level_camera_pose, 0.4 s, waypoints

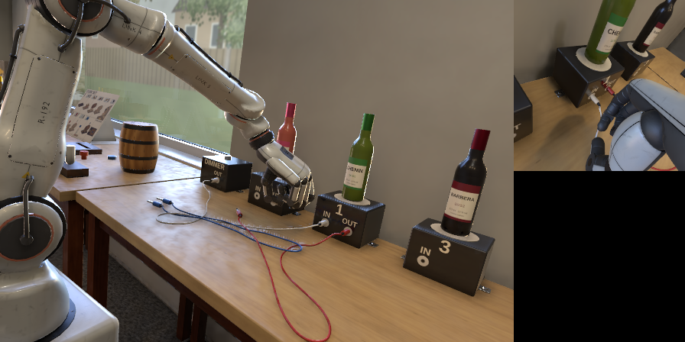R 115 281 856, 3 98 18, 97 2 -25, 3, tips 25 49 154, 25 85 156, 9 62 105, -14 57 93, -31 56 85. Base. Camera 348, 3 21 98, 99 -13 0
R529570464503598518597502475003t500500500i500500500m500500500r500500500l500500500 B500500500

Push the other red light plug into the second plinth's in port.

R510573474498598520600501505000t500501500i500498500m500500501l501500499
